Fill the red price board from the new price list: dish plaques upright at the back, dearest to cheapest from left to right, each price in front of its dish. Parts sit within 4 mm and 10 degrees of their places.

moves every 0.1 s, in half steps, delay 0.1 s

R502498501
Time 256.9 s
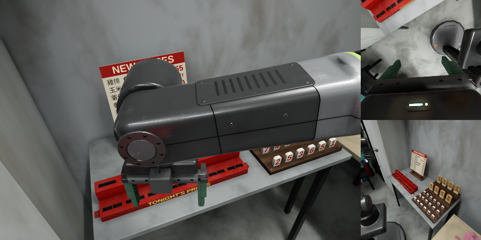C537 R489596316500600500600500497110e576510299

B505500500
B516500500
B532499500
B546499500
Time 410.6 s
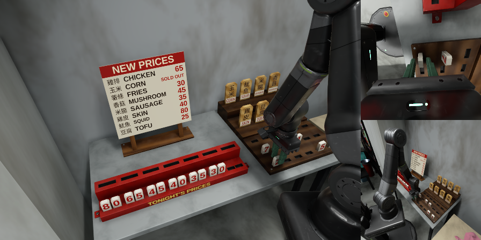C537 R582668403500600499467501594028e576520382

hold
R501502498
hold
R501500498500500500472
hold
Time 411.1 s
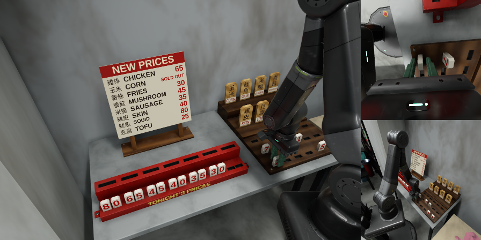C537 R582670403500600500467501594028e575521383

hold
hold
hold
hold
hold
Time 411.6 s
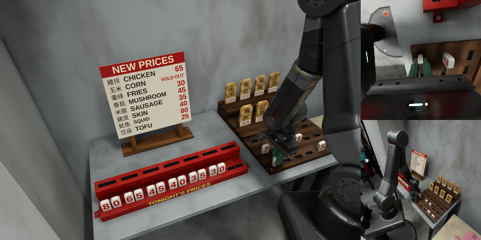C537 R582670403500600500467501594011e575521383

hold
R503494499
R503484499
R498466499
R497448498
R488448497
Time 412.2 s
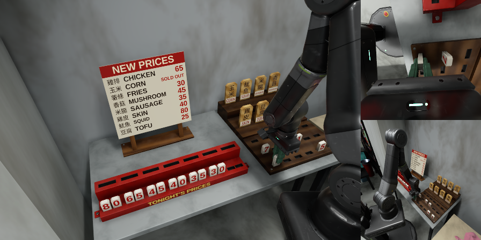C537 R581665403500600500467500594011e579516375

R473468497
R453486496
R433496493
R416500491
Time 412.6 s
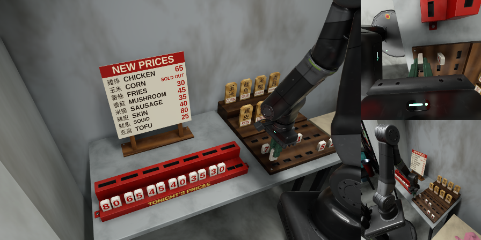C537 R574658402501600500467500594011e578514368

R399502490
R395502489
R399504490
R416506491
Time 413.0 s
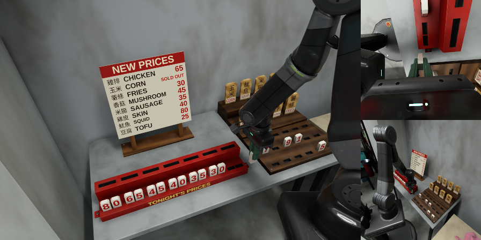C537 R553659400501600500467500594011e567516365

R433508493
R454508494
R473506497
R488504500
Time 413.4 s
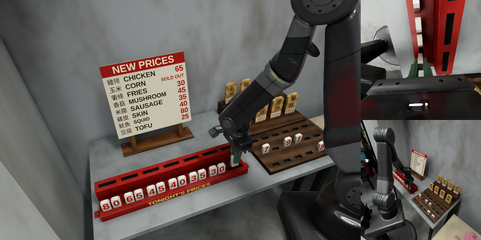C537 R539661398501600500467501594011e561519365

R497502501
hold
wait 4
R503502499
R503506499
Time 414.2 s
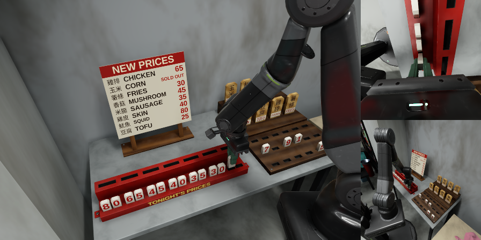C537 R538661399500600500467500594011e560519365

R503510499
R503510499
R503510499
R502512501
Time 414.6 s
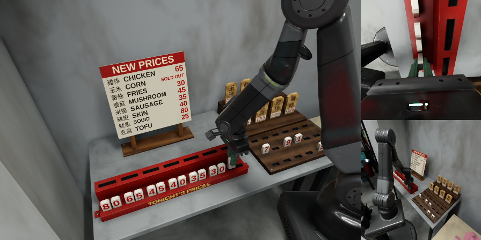C537 R539664399500600500467501594011e558520367

R500512500
R500510500
R503510499
R503510499
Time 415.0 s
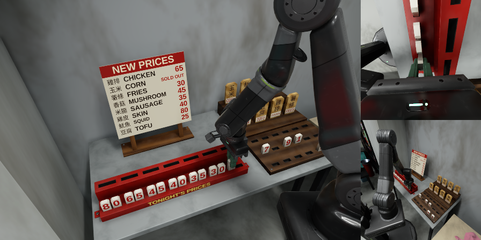C537 R538666399500600500467500594011e556522368

R503508499500500500517
hold
hold
hold
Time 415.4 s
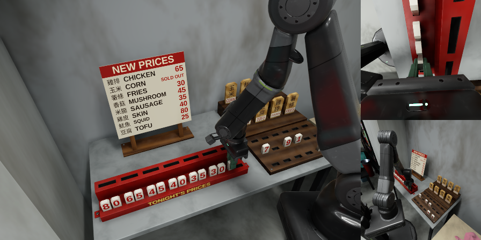C537 R539667399500600500467501594012e555523369

hold
hold
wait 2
R501490498
R503476499
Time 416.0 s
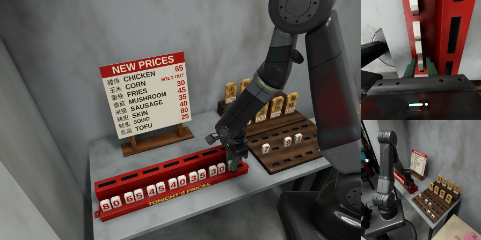C537 R539667399500600500467501594028e555522368

R504454500
R511440502
R524448504
R539470506
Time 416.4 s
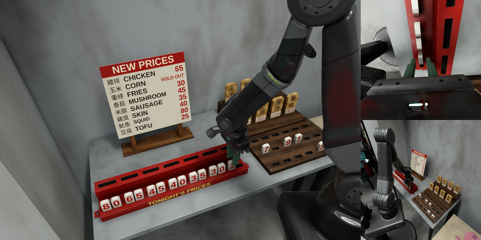C537 R541656399500600500467500594028e566516363

R559488512
R579496518
R597498522
R608500525
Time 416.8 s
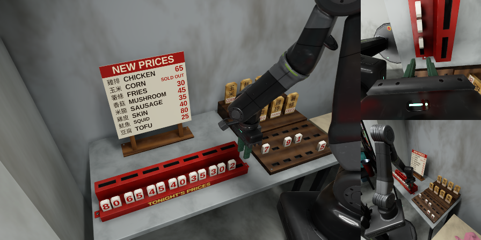C537 R554655402500600499467501594028e574514364

R613500523
R615500524
R615500524
R614502526
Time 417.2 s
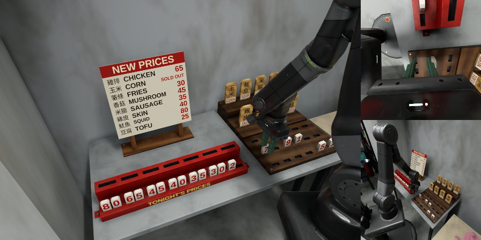C537 R577655408499600499467501594028e585513369

R614504526
R615508524
R615510524
R612510525
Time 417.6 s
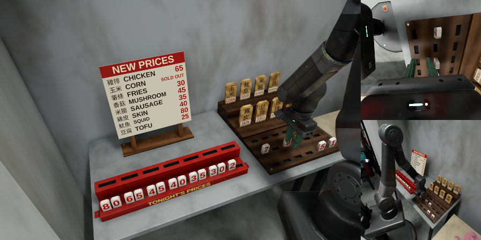C537 R602656413499600499467501594028e595514376

R608508525
R597508522
R581510519
R562510514
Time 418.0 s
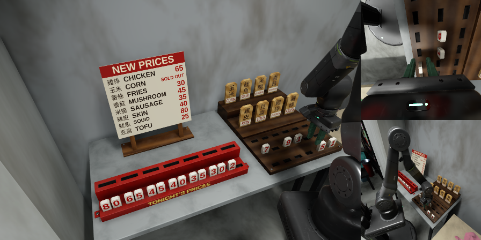C537 R625658419499600499467500594028e606517383

R540508509
R521506504
hold
hold
